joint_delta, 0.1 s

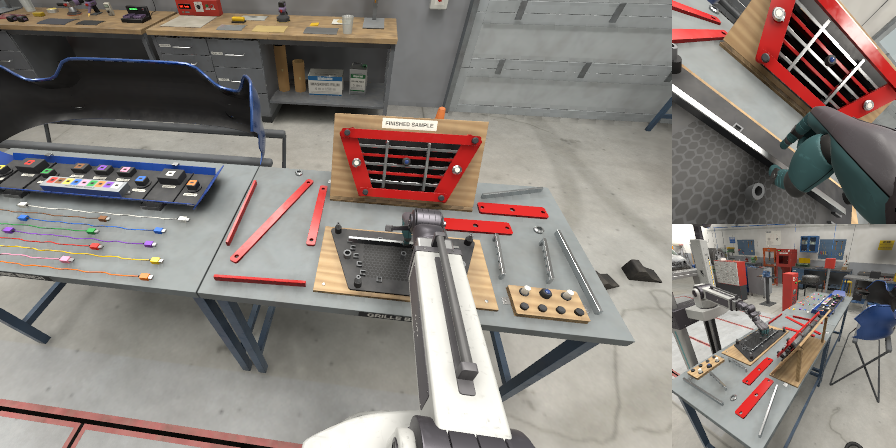R joints 10 83 20 0 -44 0, 655 -93 62, 3 0 -100, 98 -18 3, 12, tips 15 26 121, 15 70 123, 7 36 83, -9 31 77, -18 32 67. Torso joints 695. Base. Head -3 47. Camera 33 167 803, 68 -4 -73, -5 -100 0

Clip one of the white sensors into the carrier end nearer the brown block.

R500512499500488501501t500499501i500500500m500500504r500500501l500501504
